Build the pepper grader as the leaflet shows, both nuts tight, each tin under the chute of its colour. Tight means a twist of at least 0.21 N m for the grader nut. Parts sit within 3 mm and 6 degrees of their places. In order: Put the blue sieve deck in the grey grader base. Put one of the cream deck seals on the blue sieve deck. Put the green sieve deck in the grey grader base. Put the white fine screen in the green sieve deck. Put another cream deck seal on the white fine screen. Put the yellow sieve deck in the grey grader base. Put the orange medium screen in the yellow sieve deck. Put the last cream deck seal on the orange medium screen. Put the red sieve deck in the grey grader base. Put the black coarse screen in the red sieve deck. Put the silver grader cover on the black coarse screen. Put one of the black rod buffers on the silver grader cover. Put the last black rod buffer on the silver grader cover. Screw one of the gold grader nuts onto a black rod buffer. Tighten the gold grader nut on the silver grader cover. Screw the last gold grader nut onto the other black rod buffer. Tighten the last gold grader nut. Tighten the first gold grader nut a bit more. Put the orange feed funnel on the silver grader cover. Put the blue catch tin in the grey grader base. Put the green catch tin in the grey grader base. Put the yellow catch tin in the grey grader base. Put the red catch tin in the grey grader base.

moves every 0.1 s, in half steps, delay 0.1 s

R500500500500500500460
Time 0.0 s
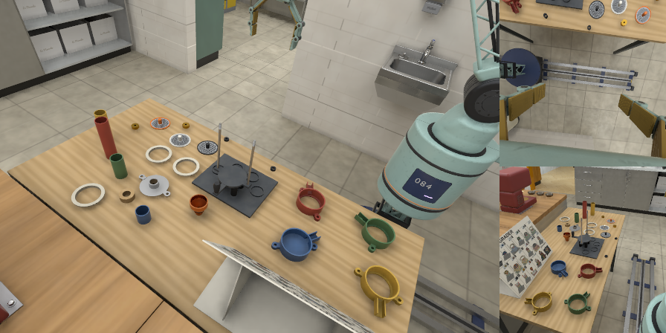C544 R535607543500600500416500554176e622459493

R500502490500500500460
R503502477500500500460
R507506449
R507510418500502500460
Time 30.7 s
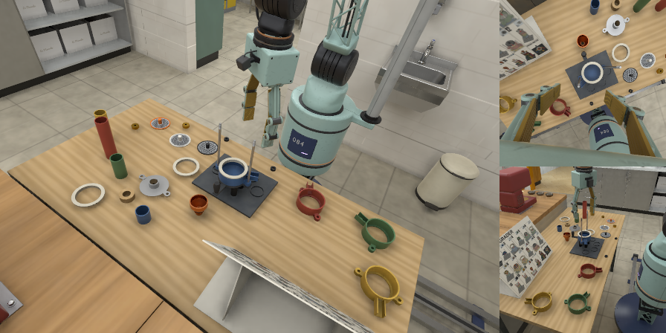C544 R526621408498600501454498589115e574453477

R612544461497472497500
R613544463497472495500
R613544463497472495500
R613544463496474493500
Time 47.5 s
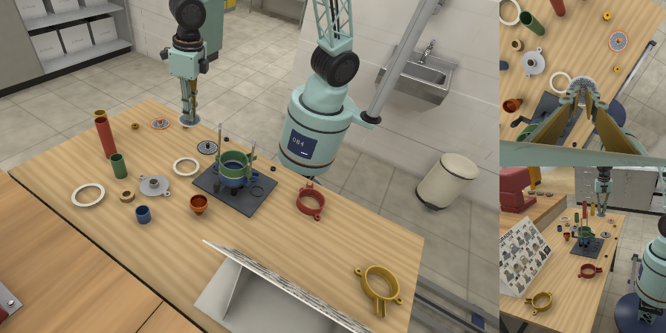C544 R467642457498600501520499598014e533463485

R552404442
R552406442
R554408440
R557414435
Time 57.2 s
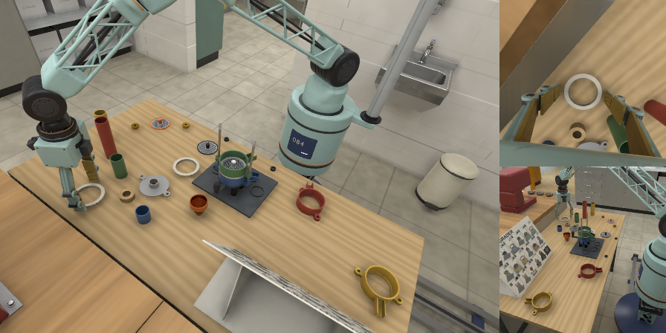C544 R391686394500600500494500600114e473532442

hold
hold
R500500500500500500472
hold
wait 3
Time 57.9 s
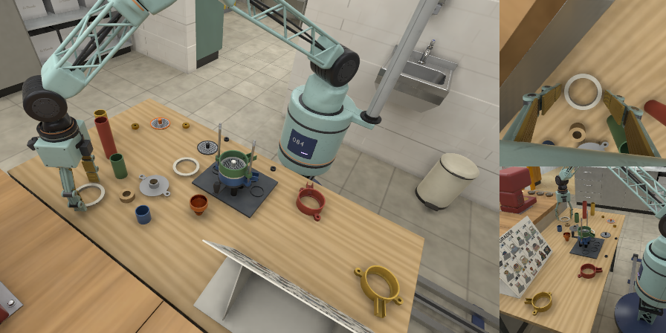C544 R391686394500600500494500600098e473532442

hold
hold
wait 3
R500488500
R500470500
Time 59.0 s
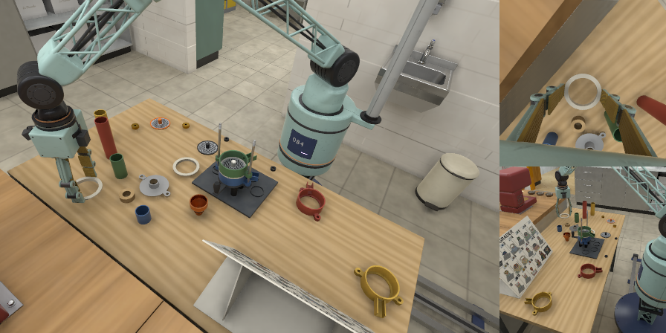C544 R392671394499600499494501600094e479521445

R566408511
R592426515
R605436518
R609438519
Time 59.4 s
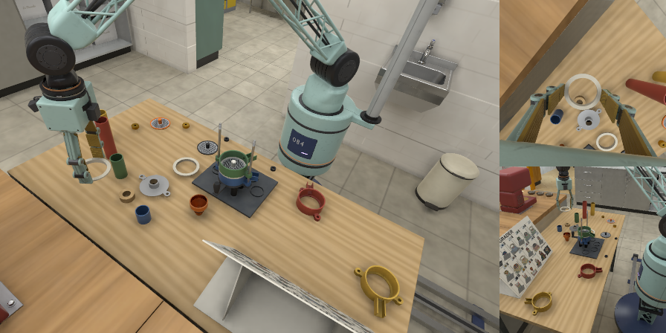C544 R407653396498600498494501600094e495500450

R609440517
R609442517
R607440518
R609440517
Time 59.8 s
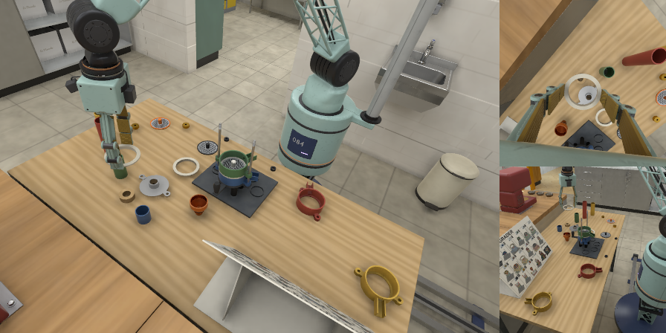C544 R430640401497600498494501600094e513483456

R609442517
R609442517
R607442518
R607442518
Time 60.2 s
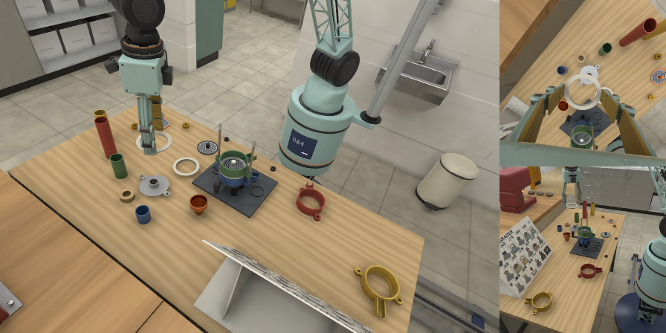C544 R454627405497600499494501600094e532469464

R609442517
R611446519
R616454520
R618466520
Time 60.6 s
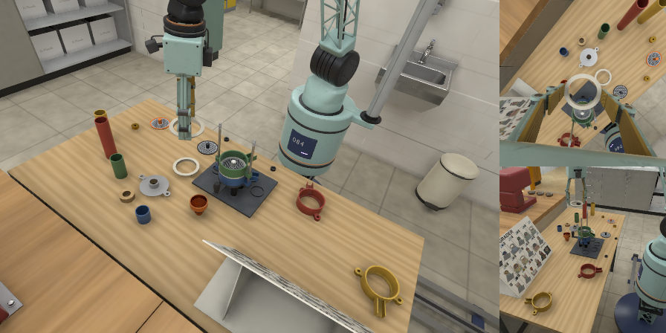C544 R477615409497600499494501600094e552459474

R618486520
R611510519
R585554513
R556594509
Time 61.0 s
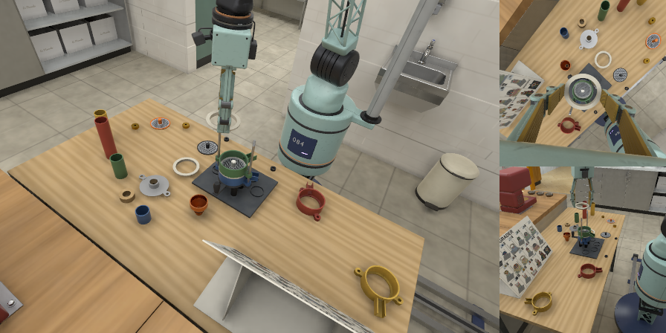C544 R501614413497600499494501600094e565454480

R523612503
R507604503
R500580502
R502558500
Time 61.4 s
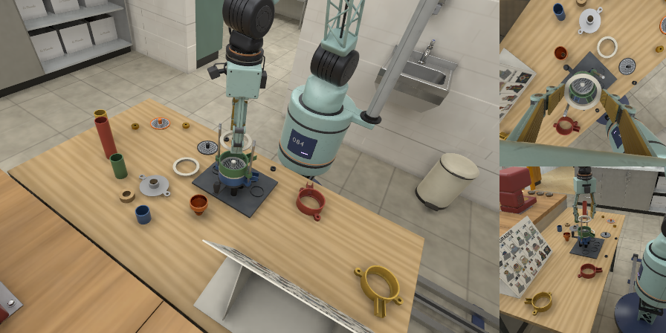C544 R506636414501600500494500600094e554460468

R502538500
R500526500
R500516502
R500510500
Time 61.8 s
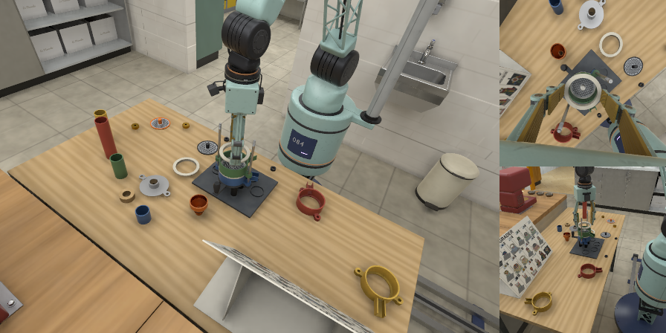C544 R506644414500600500494500600094e551462464

hold
hold
R500500500
hold
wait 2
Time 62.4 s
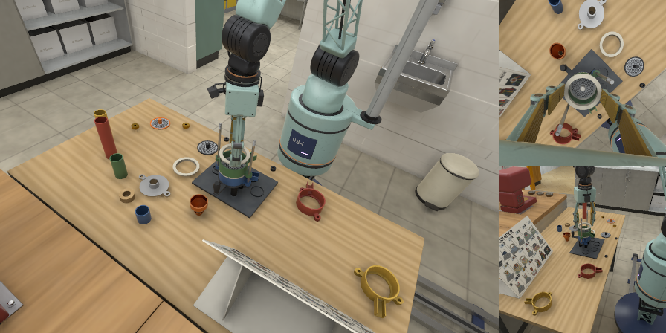C544 R506645414500600500494500600094e550463464

R500510500
R500520500
R500526500
R500522500
R500516500
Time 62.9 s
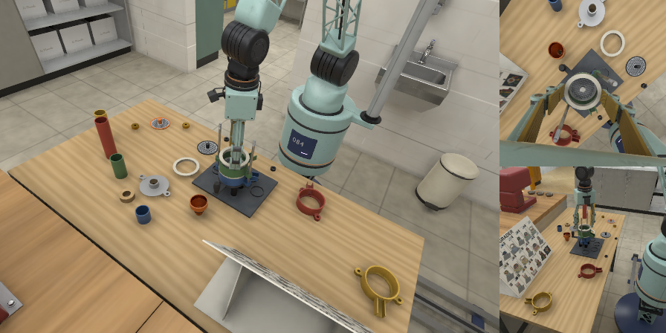C544 R506649414500600500494500600094e547465460

R500510500
hold
hold
hold
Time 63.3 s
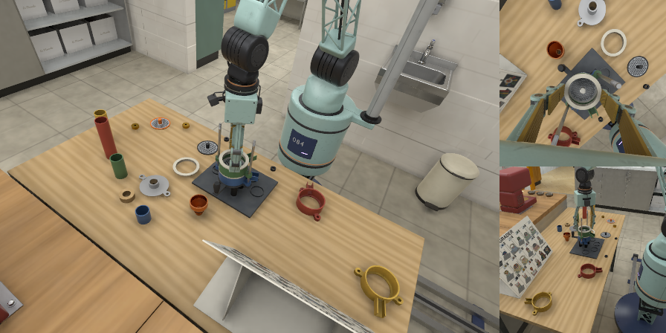C544 R506651414500600499494501600094e547465460

hold
R500500500500500500514
hold
hold
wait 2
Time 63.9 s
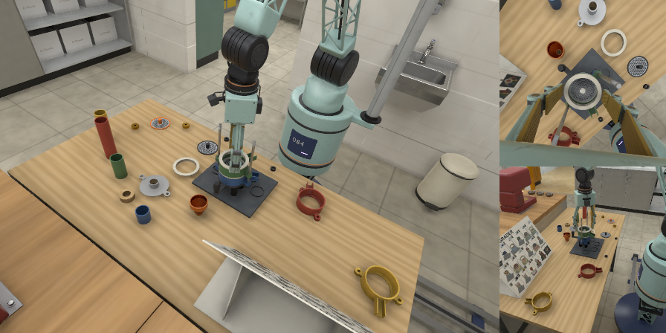C544 R506651414500600499494501600108e547465460

hold
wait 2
R502486500500502500507
R507470494
R528458479500508500500
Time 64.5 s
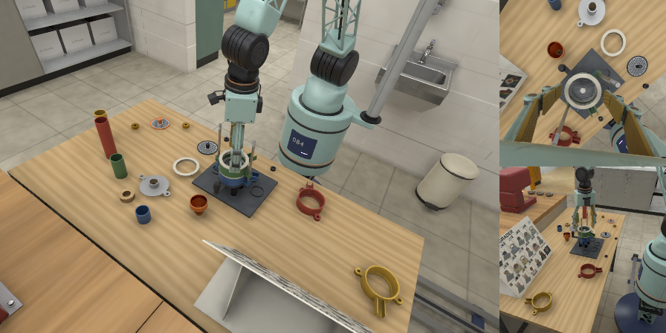C544 R507648414500600499495501600115e549464462

R554460459500516500500
R580478438500524500500
R596502428500528498500
R602518420500530498500
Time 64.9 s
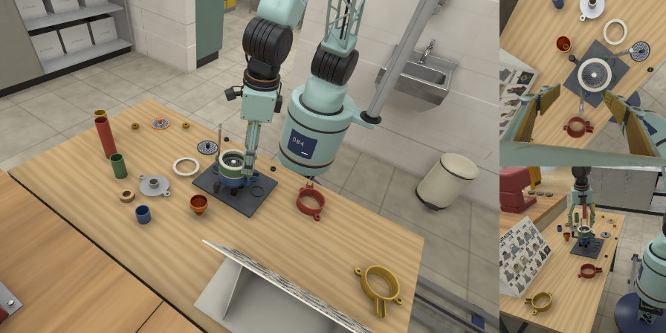C544 R522643402499600500511500599115e560462459

R603520422499530496500
R603522422497530497500
R603522422497530495500
R605520422497528495500
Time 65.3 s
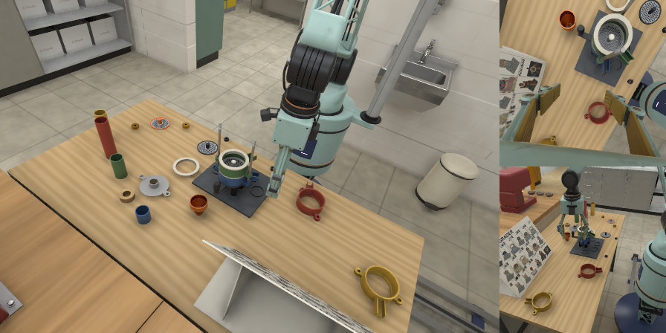C544 R545647386498600501534500594115e570465446

R605522422497528495500
R605524422497530495500
R603522422495530495500
R603522422495530495500
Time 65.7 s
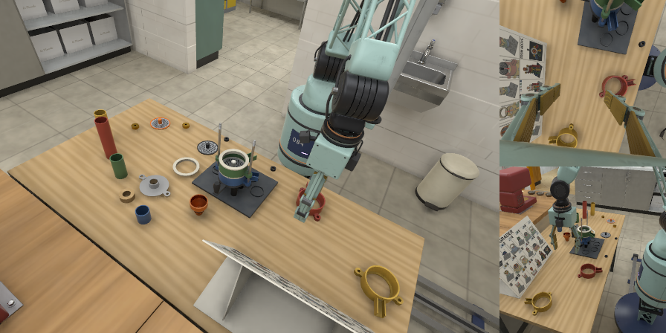C544 R567652369497600501554500584115e581470434

R605522422497530495500
R604524420497530495500
R605524422497530495500
R605522422495530495500
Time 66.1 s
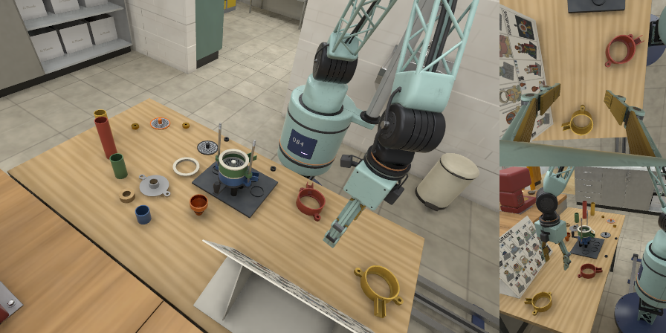C544 R589656353498600502572500570115e593477422

R601522423495528495500
R596524428497526495500
R587526434497524495500
R568530447497520497500
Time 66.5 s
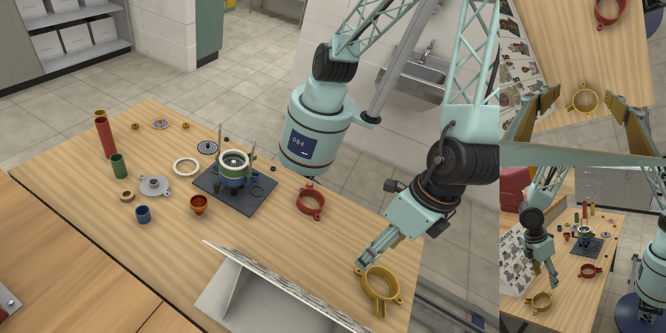C544 R610661338498600502584500554115e605485411

R545532465497514497500
R524528480
R512524491495502495500
R505516497495502497500
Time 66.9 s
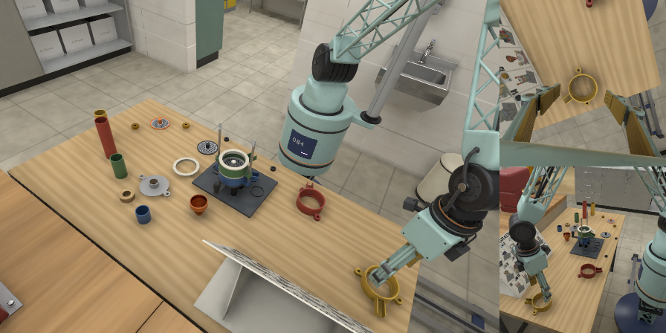C544 R617667333499600501588500548115e609490405

R500510500
R500506500
hold
hold
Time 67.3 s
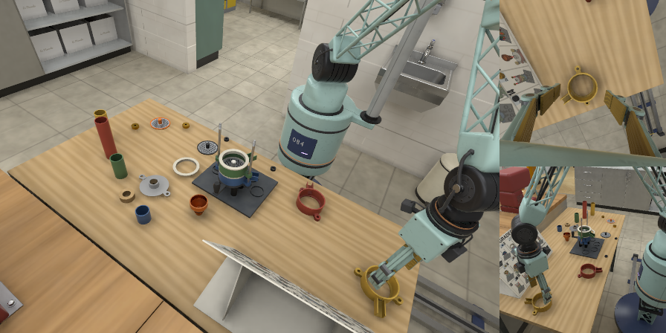C544 R617668333500600500588500547115e609490405

hold
R498518499
R498536499
R500554498
R501556498
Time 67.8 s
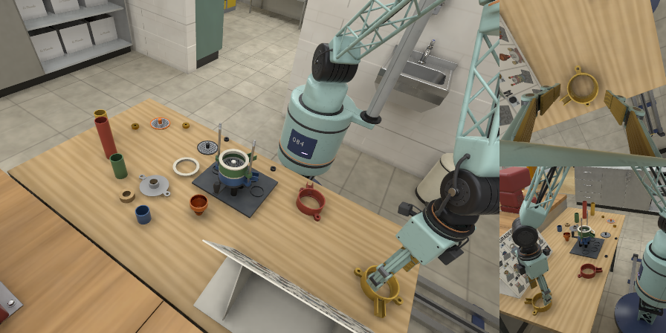C544 R617673332500600500588500547115e609494401

R500548498
R500532500
R500516500
R500510500
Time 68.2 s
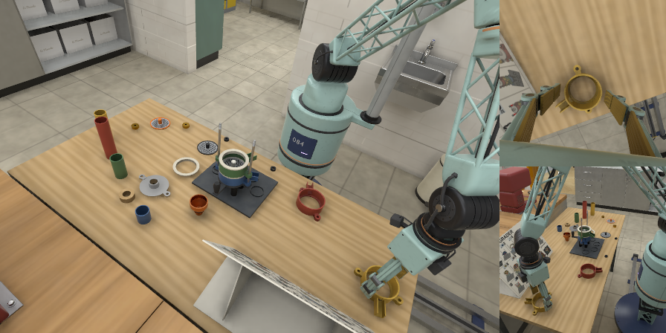C544 R617682332500600500588500547115e610499396

hold
R500500500
hold
hold
R500500500500500500467
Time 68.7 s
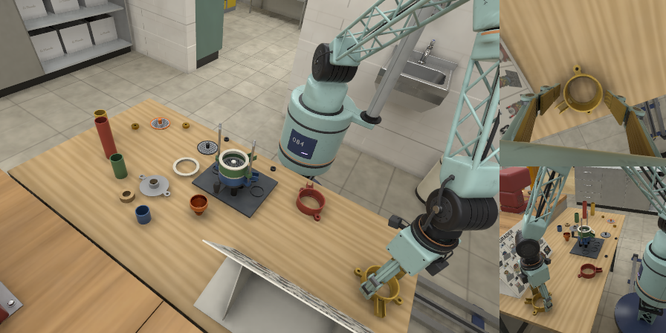C544 R617683332500600500588500547115e610499396

hold
hold
hold
hold
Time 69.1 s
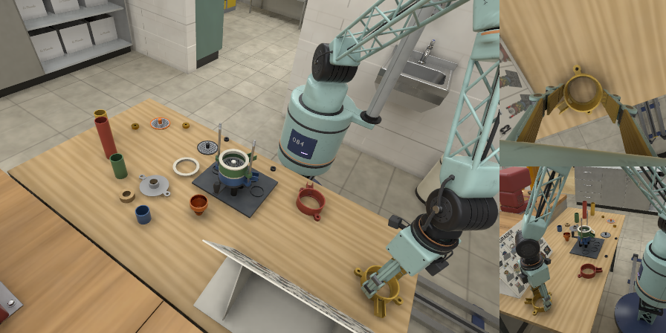C544 R617683332500600500588500547093e610499396

hold
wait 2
R498488500500498500500
R495470503500496500500
R484444512500486500500
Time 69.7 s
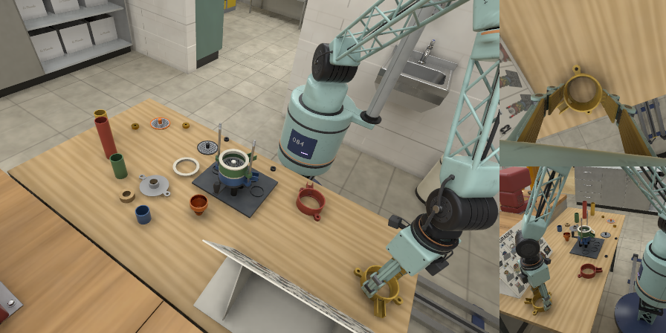C544 R617682332500600500588500548093e609497398

R469428524500474500500
R446424541502456500500
R427428556502440500500
R418434562504432501500
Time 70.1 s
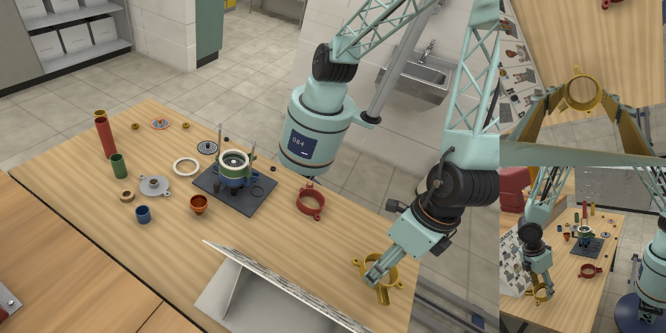C544 R608667339500600499572501569093e602485411

R416436563504432501500
R418440560505432503500
R420440562503434503500
R422442562503434503500
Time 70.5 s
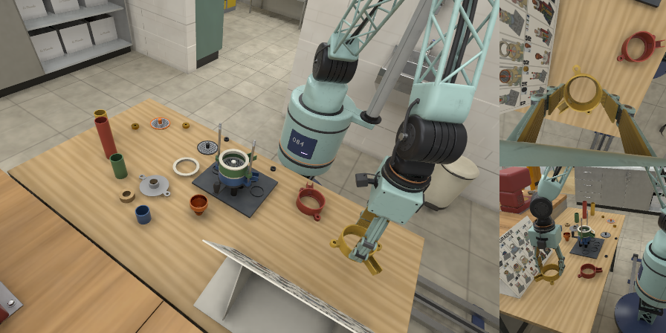C544 R590653352501600499528501596093e591473427

R422442560503434503500
R423442557505436503500
R424444559505438503500
R425444557503438503500
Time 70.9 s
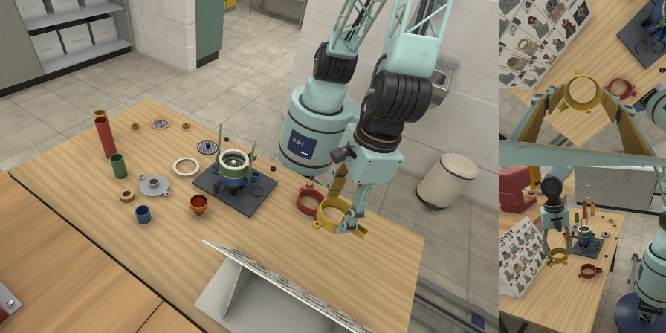C544 R574641364501600498480502598093e584465443

R425444557503438503500
R425444557503436503500
R425446557503436503500
R425444557503438503500
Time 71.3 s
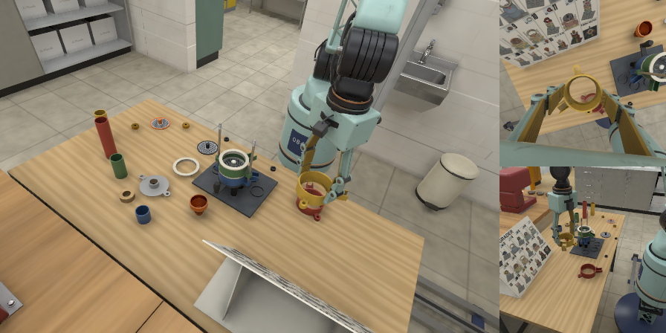C544 R557629376502600498436502577093e579458458

R425444557503438503500
R425448555503438505500
R425452555503440505500
R425458555505440503500
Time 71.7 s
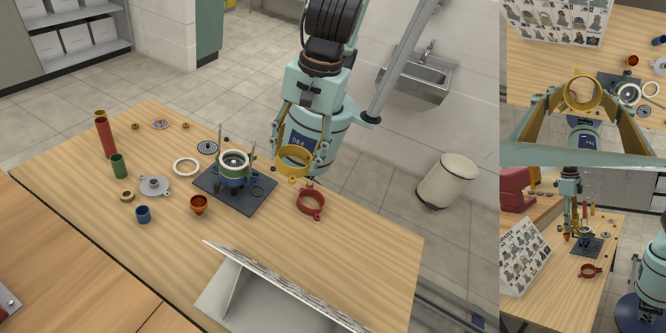C544 R541617388501600498408502540093e576454472

R425464557505438503500
R425474555503438503500
R425482557503438503500
R425488557503438503500
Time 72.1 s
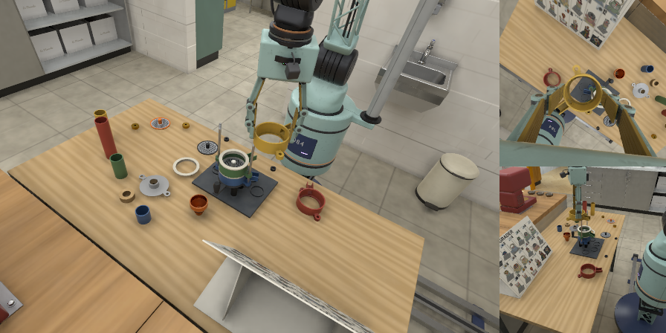C544 R525610400502600498400502494093e573453480

R427492556503440505500
R432496551503446505500
R448506539503456503500
R463512527503470503500
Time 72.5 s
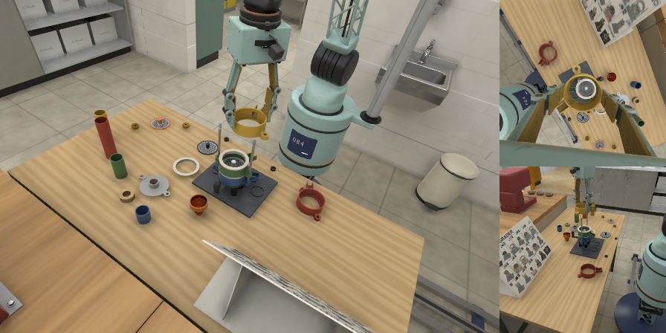C544 R510609411502600498412501453093e569453484

R479516515503482503500
R489516507503492503500
R494514501
R498508500500498502500
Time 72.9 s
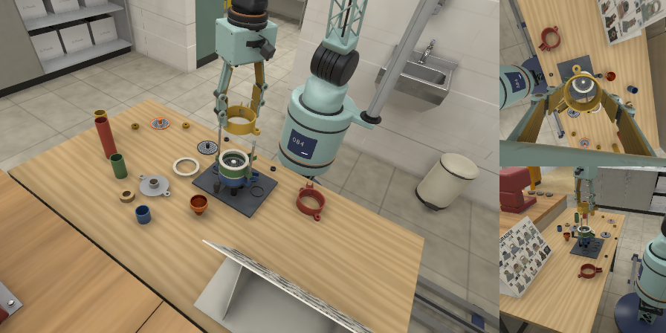C544 R506612414501600500418501443093e567453482

hold
hold
hold
R500510502
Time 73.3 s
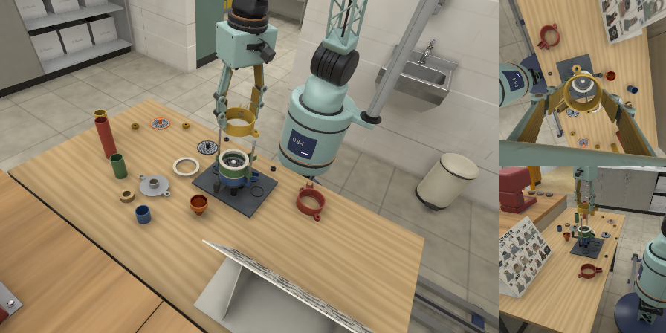C544 R506613414500600500418500442093e567453482

R500520502
R500522500
R500518500
R500516500
